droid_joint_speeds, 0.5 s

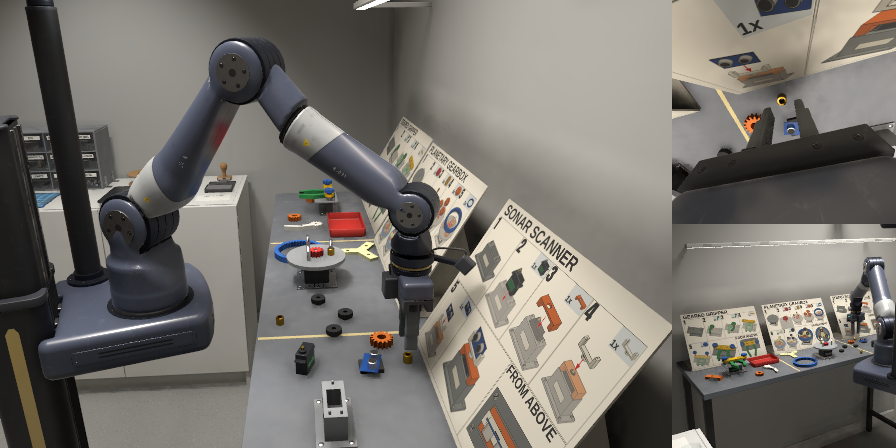R joints 40 47 74 0 59 -24, 455 -334 53, -1 0 -100, -27 -96 0, 32. Torso joints 513. Base. Camera 71 -1026 529, 33 88 -33, 94 -35 -1

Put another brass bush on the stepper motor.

[-0.01, 0.05, 0.02, 0.00, -0.07, -0.01, 0.71, 0.000, 0.000, 0.000, 0.000]
